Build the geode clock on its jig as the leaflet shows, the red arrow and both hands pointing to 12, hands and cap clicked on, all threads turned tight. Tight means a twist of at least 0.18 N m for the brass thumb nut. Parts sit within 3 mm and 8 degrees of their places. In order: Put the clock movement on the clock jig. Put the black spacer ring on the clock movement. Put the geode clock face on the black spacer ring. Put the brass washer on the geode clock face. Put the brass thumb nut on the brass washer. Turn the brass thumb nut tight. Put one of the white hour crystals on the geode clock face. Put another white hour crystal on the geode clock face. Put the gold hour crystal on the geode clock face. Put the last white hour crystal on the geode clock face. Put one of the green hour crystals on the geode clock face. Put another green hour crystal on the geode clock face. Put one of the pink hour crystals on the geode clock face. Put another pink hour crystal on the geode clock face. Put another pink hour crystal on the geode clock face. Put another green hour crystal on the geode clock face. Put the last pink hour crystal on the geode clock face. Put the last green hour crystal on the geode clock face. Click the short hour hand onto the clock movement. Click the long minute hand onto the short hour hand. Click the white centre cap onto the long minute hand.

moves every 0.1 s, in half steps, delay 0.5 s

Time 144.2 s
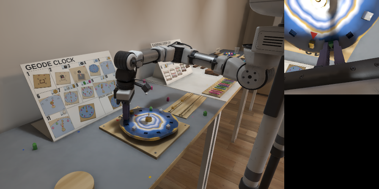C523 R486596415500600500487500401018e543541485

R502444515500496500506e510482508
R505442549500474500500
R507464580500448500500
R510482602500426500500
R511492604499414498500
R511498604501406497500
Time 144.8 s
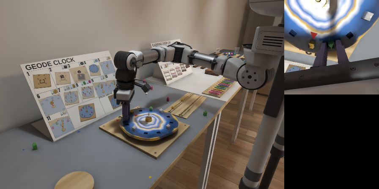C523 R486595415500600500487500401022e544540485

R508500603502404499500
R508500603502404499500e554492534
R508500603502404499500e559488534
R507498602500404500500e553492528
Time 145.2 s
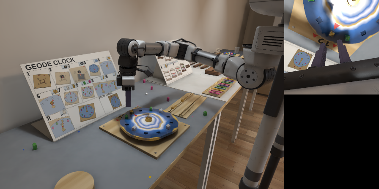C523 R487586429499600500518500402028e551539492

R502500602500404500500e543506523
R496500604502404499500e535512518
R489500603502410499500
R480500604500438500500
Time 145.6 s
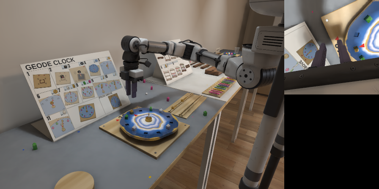C523 R489586452500600500580500440028e566539502

R472500607500470500500
R462500606
R454500604
R447504601
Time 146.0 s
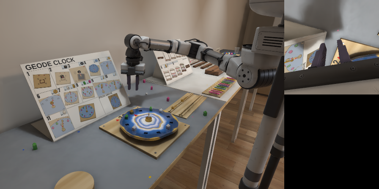C523 R489586471500600500600500494028e572540505

R444510599
R445526593
R450542583
R467552556
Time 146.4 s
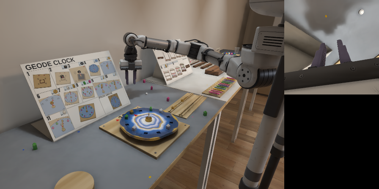C523 R484586492500600499598500522028e573541506

R480550529
R492534510
hold
hold
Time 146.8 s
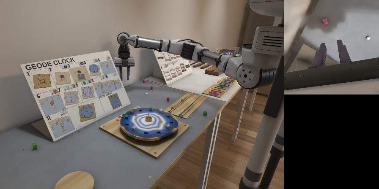C523 R473588512500600499598500522028e562541500

R500498500500500500500
hold
R499500498
hold
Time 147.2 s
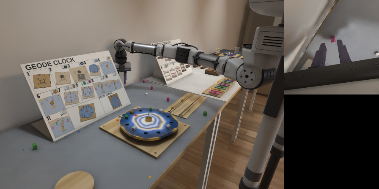C523 R469598520500600500598500522028e556545496

hold
R499500498
hold
hold
hold
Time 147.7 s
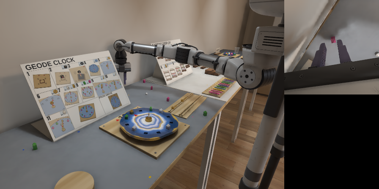C523 R469598520500600500598500522028e556545496

R503516501500502500500
R507532500500504500500
R507540500500504500500
R506534501
R503522501
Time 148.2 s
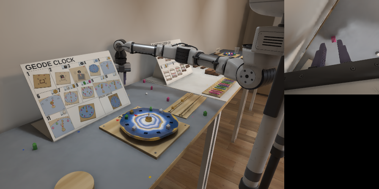C523 R469598520500600500598500522028e556545496

R501512502
R500506500
hold
R500500500500500500472
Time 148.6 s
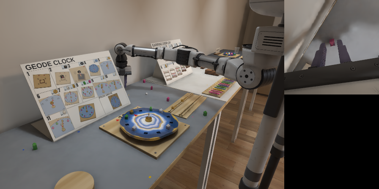C523 R470603520500600500598500520028e557547497

hold
hold
hold
hold
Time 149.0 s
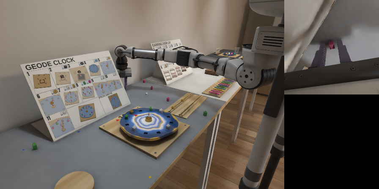C523 R470606520500600500598500520028e558549498

hold
hold
hold
hold
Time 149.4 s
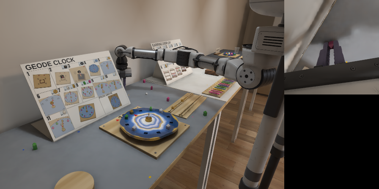C523 R470606520500600500598500520011e558549498

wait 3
R503472498
R506444491
R518424468
R531428443
R543446421
R550468410e551498529
R552488402e544506525
R551498400
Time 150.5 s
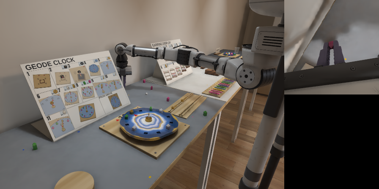C523 R470601520500600500598500520011e559546498

R547502398
R544500397
R539502393499496498500
R537502392499490498500
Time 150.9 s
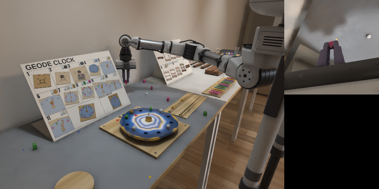C523 R478589505500600501598500520011e568542504

R530502389500486500500
R526500390500486500500
R523502389499486498500
R520502389497486499500e460506480
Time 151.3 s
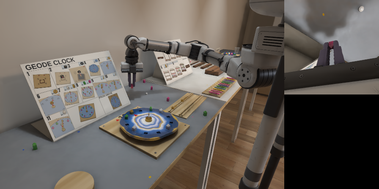C523 R488589485500600500598500520011e575542507

R518504390498486501500
R517506395500486500500
R514510413
R510514437
